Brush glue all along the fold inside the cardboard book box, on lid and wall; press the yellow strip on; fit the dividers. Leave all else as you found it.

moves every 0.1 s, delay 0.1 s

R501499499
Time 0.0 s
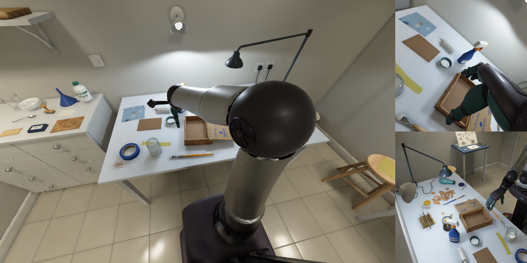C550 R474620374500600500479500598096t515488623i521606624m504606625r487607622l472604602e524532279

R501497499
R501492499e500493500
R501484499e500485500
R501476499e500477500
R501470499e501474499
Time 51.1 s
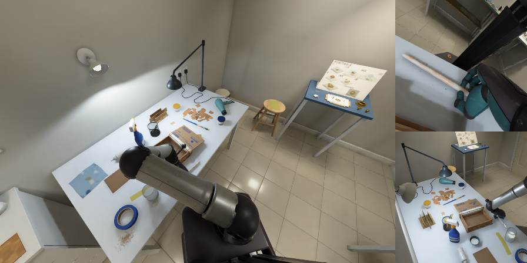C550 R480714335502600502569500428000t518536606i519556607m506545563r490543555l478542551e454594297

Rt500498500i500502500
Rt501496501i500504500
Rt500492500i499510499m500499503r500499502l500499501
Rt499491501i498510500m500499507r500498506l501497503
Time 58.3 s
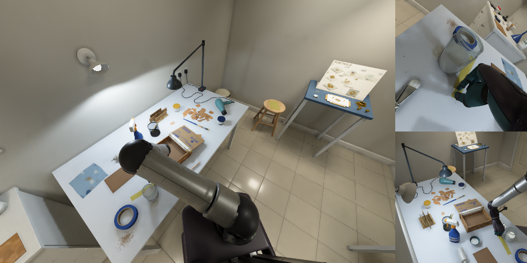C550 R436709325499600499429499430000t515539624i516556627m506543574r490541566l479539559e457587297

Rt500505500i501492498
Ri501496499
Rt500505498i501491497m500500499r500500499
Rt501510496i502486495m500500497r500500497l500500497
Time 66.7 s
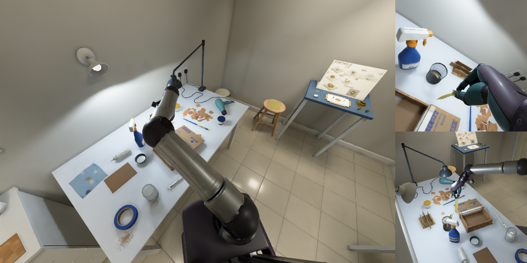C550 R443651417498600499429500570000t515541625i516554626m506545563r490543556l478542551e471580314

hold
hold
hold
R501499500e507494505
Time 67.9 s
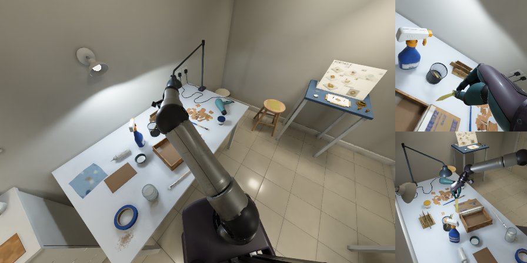C550 R443651417498600499429500570000t515541625i516554626m506545563r490543556l478542551e484570319

hold
hold
hold
hold
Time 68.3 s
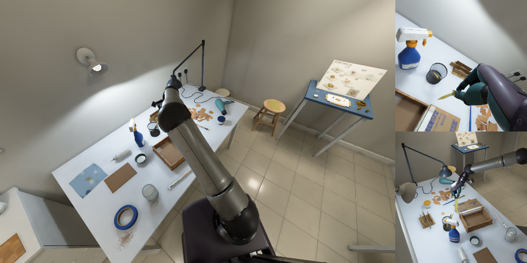C550 R443651417499600499429500570000t515541625i516554626m506545563r490543556l478542551e484570319

Re504499503
Re510496506
Re516494508
Re518494508
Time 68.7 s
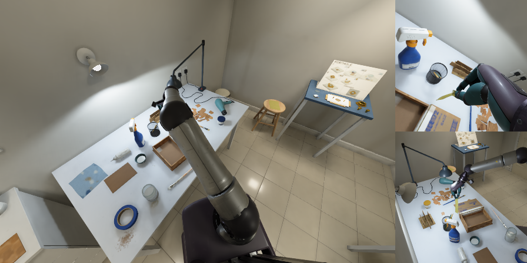C550 R443652417499600499429500570000t515541625i516554626m506545563r490543556l478542551e487568321

Re517495508
hold
hold
hold
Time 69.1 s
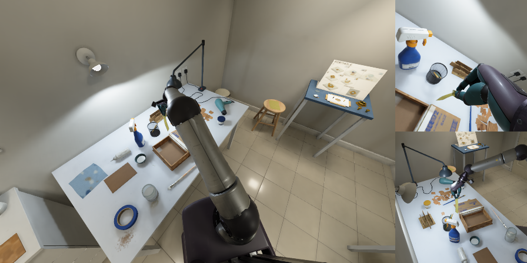C550 R443651417499600499429500570000t515541625i516554626m506545563r490543556l478542551e491567322

hold
hold
R501508499498500503500
R501518499495500505500
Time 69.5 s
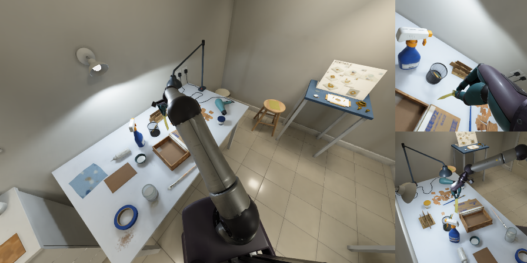C550 R443652417498600498429500570000t515541625i516554626m506545563r490543556l478542551e492567323

R502526499495500505500
R503527499
R505525496
R508521493
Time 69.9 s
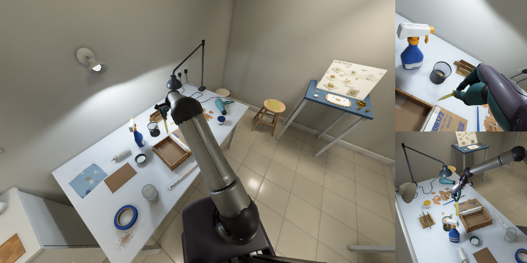C550 R443660416494600494429500570000t515541625i516554626m506545563r490543556l478542551e493570326

R511514490
R513508488
R514503486e512489499
R514502486e512489498
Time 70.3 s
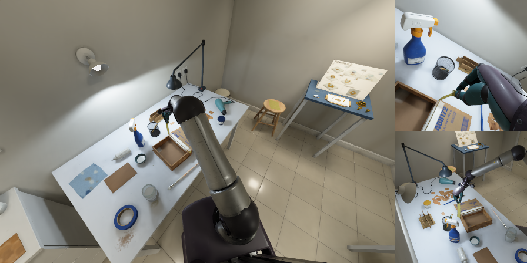C550 R446665413493600494429500570000t515541625i516554626m506545563r490543556l478542551e494570327

R511500490
hold
hold
hold
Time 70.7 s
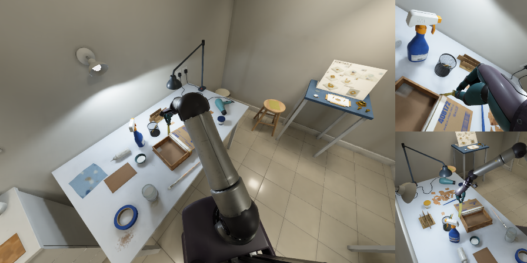C550 R449665411493600494429500570000t515541625i516554626m506545563r490543556l478542551e498566326

hold
hold
hold
hold
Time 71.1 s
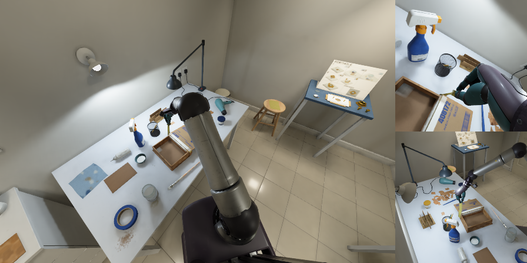C550 R449665411494600494429500570000t515541625i516554626m506545563r490543556l478542551e498566326

hold
hold
hold
R499499501500505500500
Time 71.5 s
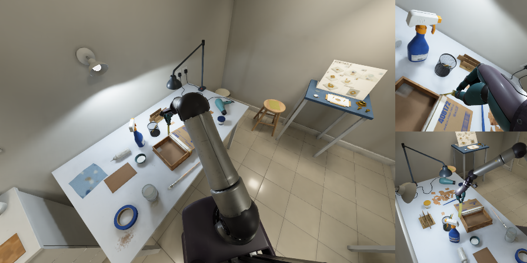C550 R449665411494600494429500570000t515541625i516554626m506545563r490543556l478542551e498566326

R497499503499510500500
R495499505499514499500
R495499506499516499500
R495499505500516498500
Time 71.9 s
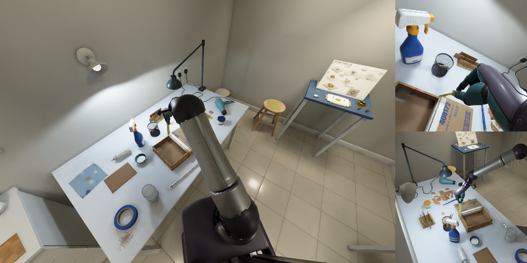C550 R447665412493600493439501579000t515541625i516554626m506545563r490543556l478542551e492567324

R495499505500516498500
R495499505500516499500
R495499505499515499500
R497499503500511499500
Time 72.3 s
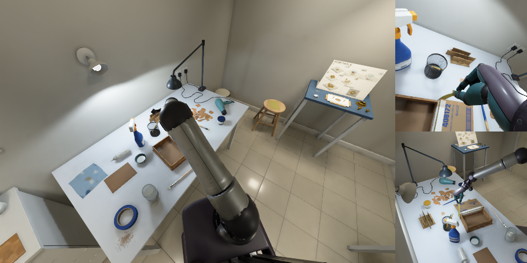C550 R445665414494600494455503589000t515541625i516554626m506545563r490543556l478542551e483570319

hold
R505498496
R510499491
R512499488
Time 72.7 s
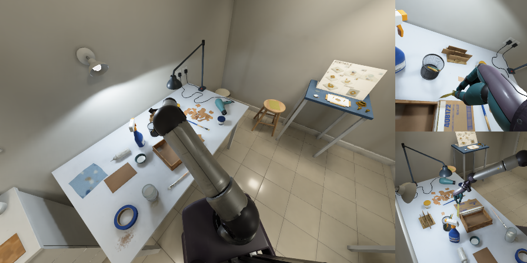C550 R446665414494600494460503592000t515541625i516554626m506545563r490543556l478542551e481570317

R513499488
R509499491
R505499495
hold
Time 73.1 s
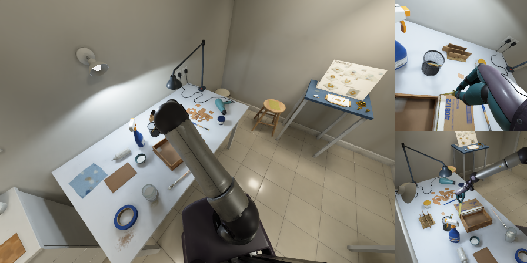C550 R449665411494600495460503592000t515541625i516554626m506545563r490543556l478542551e483567316

hold
hold
R497499501e500503504
R491499504
